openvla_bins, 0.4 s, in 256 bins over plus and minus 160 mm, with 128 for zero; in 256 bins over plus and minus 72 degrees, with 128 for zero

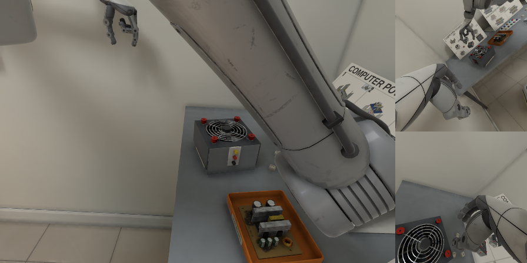R 148 -96 661, -5 85 52, 57 -40 71, 49, tips 13 18 134, 25 83 135, 7 84 135, -11 43 71. L -236 -289 794, -6 86 50, -99 -10 5, 31, tips 13 -18 134, 16 -84 136, 7 -47 80, -11 -43 71. Base. Camera 438, 7 -86 -50

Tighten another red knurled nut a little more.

140 128 97 129 102 113 123 128 128 128 128 128 128 128 128 128 128 128 128 128 128 128 128 128 128 77 128 128 128 128 128 128 128 128 128 128 128 128 128 128 128
